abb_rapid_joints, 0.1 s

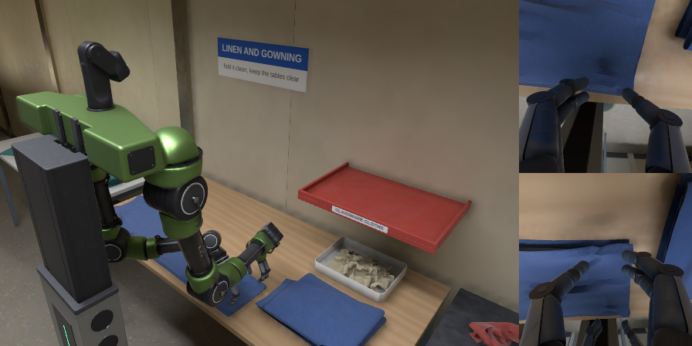R joints -7 9 86 40 -90 99, 517 -94 57, 0 0 -100, 1 -100 0, 45, tips 0 -32 146, 12 31 147, -12 30 147. L joints -42 -3 99 30 -70 129, 349 -94 52, -1 0 -100, 2 -100 0, 46, tips 0 32 145, 12 -31 146, -12 -31 147. Torso joints 690. Base. Camera -408 -942 1107, 67 61 -43, 67 -74 1
T_ROB_R: MoveAbsJ [-7.4,9.0,86.3,39.5,-89.8,98.7], vmax, fine, tool0;
T_ROB_R: g_MoveTo 45.3;
T_ROB_R: Set_thumb [0.0,-31.8,145.6];
T_ROB_R: Set_index [11.5,30.8,146.7];
T_ROB_R: Set_middle [-11.5,30.2,146.5];
T_ROB_L: MoveAbsJ [-42.3,-2.9,99.3,30.3,-69.6,129.4], vmax, fine, tool0;
T_ROB_L: g_MoveTo 45.6;
T_ROB_L: Set_thumb [0.0,32.1,145.4];
T_ROB_L: Set_index [11.5,-30.7,146.2];
T_ROB_L: Set_middle [-11.5,-30.6,146.6];
Set_torso [689.7];
Set_base [0.0,0.0,0.0];

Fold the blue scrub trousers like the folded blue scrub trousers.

T_ROB_R: MoveAbsJ [-7.4,9.1,81.7,39.8,-86.3,95.5], vmax, fine, tool0;
T_ROB_R: g_MoveTo 44.8;
T_ROB_R: Set_thumb [0.0,-32.5,145.6];
T_ROB_R: Set_index [11.5,30.6,146.6];
T_ROB_R: Set_middle [-11.5,30.0,146.5];
T_ROB_L: MoveAbsJ [-42.2,-3.0,95.5,31.2,-66.3,127.2], vmax, fine, tool0;
T_ROB_L: Set_thumb [0.0,31.9,145.3];
T_ROB_L: Set_index [11.5,-30.4,146.2];
T_ROB_L: Set_middle [-11.5,-30.3,146.6];
Set_base [0.0,0.1,0.0];
